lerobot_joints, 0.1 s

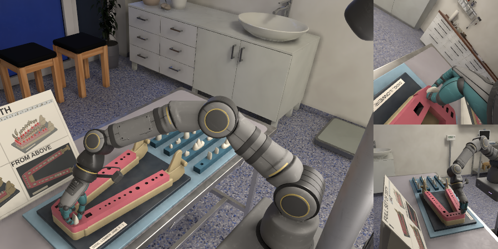R joints -12 51 24 70 21 47 -78, 501 334 899, 0 0 -100, 0 100 0, 4, tips 13 28 104, 13 51 105, 5 38 54. Torso joints 536. Base. Camera -83 648 1608, 51 -67 -54, -77 -64 7
{"j1.pos": -12.2, "j2.pos": 50.7, "j3.pos": 23.5, "j4.pos": 70.1, "j5.pos": 21.2, "j6.pos": 46.7, "j7.pos": -77.7, "grip.pos": 4, "thumb_x.pos": 13.5, "thumb_y.pos": 28.4, "thumb_z.pos": 104.4, "index_x.pos": 13.3, "index_y.pos": 51.2, "index_z.pos": 105.0, "middle_x.pos": 5.4, "middle_y.pos": 37.9, "middle_z.pos": 54.1, "t1.pos": 535.6, "forward.pos": 0.0, "left.pos": 0.0, "turn_left.pos": 0.0}

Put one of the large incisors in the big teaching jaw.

{"j1.pos": -12.3, "j2.pos": 50.8, "j3.pos": 23.4, "j4.pos": 69.8, "j5.pos": 21.1, "j6.pos": 46.9, "j7.pos": -77.5, "grip.pos": 0, "thumb_x.pos": 13.5, "thumb_y.pos": 29.4, "thumb_z.pos": 103.9, "index_x.pos": 13.2, "index_y.pos": 50.2, "index_z.pos": 104.5, "middle_x.pos": 5.3, "middle_y.pos": 37.9, "middle_z.pos": 54.0, "t1.pos": 535.5, "forward.pos": 0.0, "left.pos": -0.1, "turn_left.pos": 0.0}
